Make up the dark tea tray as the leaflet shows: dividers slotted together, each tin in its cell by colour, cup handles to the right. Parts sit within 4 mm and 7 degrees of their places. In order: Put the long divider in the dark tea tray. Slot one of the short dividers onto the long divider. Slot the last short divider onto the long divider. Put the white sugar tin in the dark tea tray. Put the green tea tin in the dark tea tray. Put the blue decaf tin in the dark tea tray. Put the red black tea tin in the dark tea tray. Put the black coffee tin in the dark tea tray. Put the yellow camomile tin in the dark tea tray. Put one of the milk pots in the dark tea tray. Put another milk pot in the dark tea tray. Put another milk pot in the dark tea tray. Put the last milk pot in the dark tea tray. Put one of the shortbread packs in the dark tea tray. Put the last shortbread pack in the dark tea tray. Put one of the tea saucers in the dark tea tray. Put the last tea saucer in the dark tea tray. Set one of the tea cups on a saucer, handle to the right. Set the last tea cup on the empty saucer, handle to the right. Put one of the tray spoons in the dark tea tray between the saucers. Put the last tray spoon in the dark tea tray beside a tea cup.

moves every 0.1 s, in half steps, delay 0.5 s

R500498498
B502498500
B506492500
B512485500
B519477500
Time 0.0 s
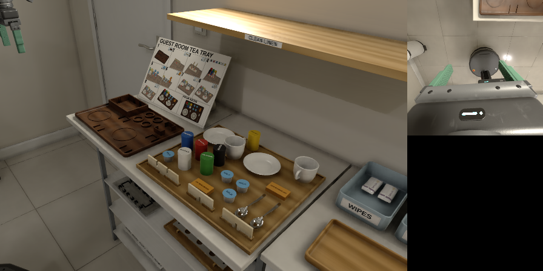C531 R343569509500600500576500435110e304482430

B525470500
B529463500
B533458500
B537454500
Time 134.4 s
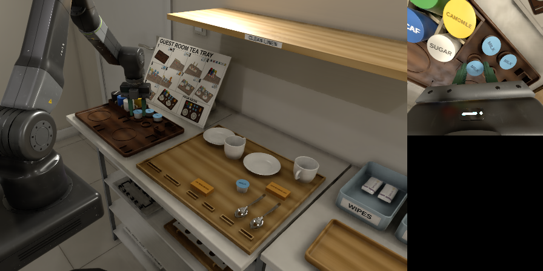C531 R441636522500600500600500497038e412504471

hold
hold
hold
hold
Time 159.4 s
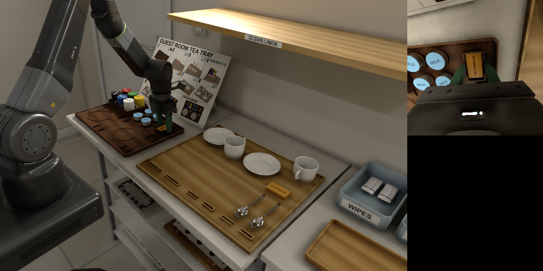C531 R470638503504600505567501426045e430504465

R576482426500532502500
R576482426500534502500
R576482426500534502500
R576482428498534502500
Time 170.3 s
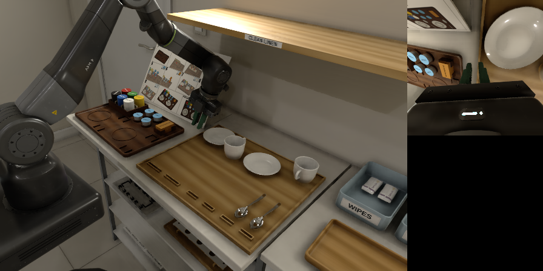C531 R503631493471595513576531444015e455511454

R563516480515490515500
R533518490511494513500
R510510497508496506500
hold
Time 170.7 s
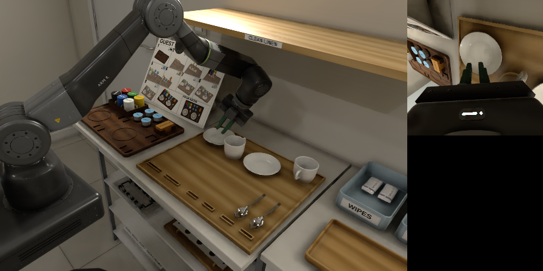C531 R525631486455587521575549455015e474526449

hold
R498500500
R498502502
R490510505500502500500
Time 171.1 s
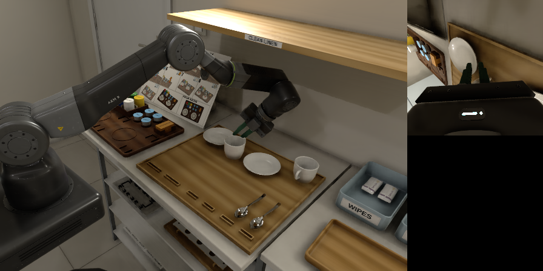C531 R537634482444579526571561466015e487545445

R481518511
R479520511
R482518507498500500500
R488510503
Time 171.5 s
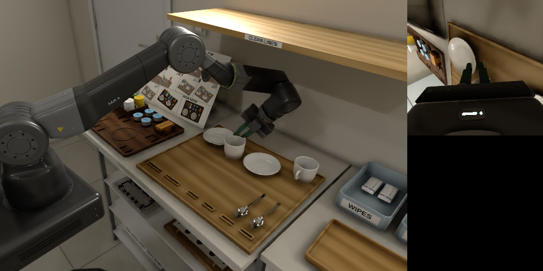C531 R537634482444579526571562467015e488546445

hold
hold
R496498500500500500485
hold
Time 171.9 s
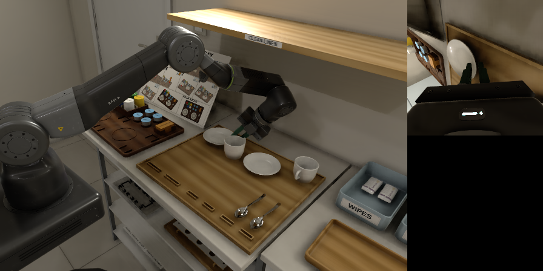C531 R534638484444579527571562466015e488546446

hold
hold
R498500500
hold
hold
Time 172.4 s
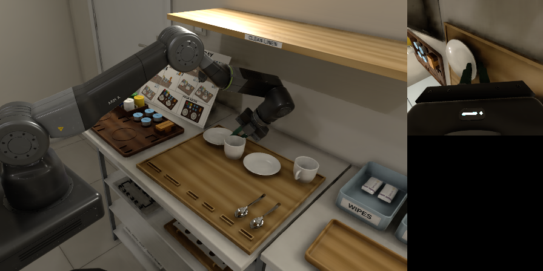C531 R533639484444579526571562466015e487546447

hold
R498482500
R498462500
R496452500500500498500
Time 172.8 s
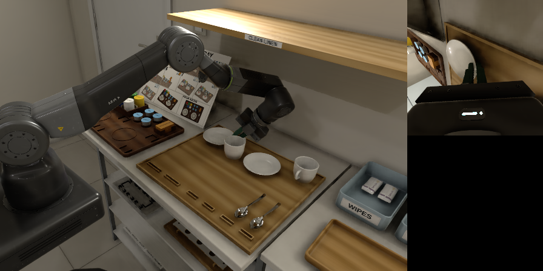C531 R533639485444578526571562466007e487547447

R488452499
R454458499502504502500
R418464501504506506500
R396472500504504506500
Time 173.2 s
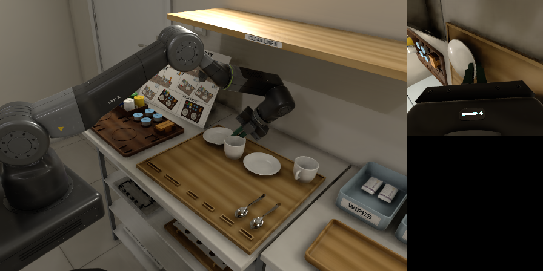C531 R533637485444578526571562466006e487546447

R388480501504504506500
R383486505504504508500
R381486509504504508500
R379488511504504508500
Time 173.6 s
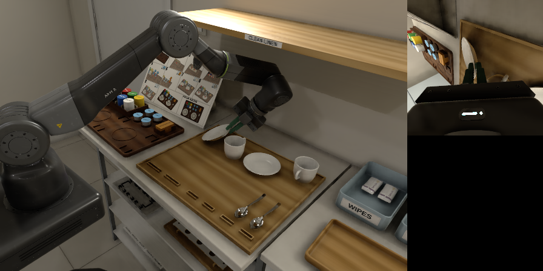C531 R527628485443577528569563465007e483537445

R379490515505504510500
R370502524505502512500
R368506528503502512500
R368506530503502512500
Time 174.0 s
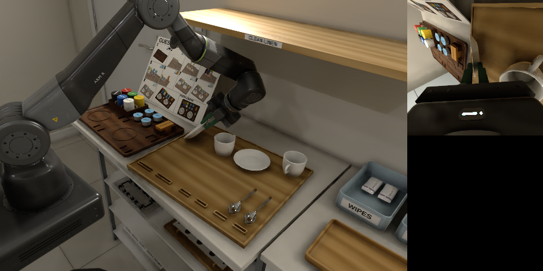C531 R504624485442575533565567464012e472520444

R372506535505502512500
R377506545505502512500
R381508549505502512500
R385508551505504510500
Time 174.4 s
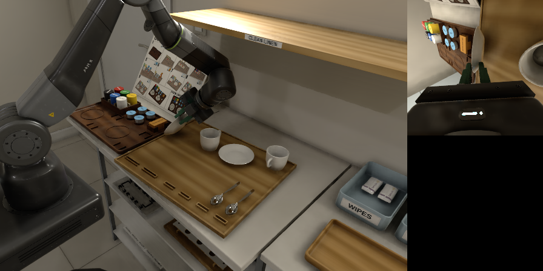C531 R481620487441572537561570463017e459508443

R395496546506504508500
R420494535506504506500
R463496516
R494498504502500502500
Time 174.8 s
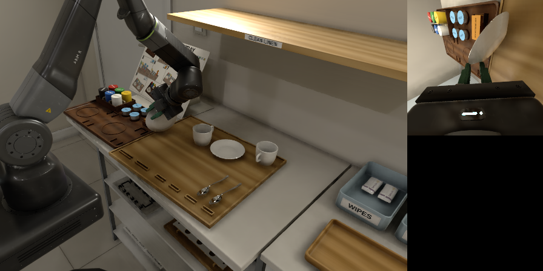C531 R455619493438567541556574463015e448501445

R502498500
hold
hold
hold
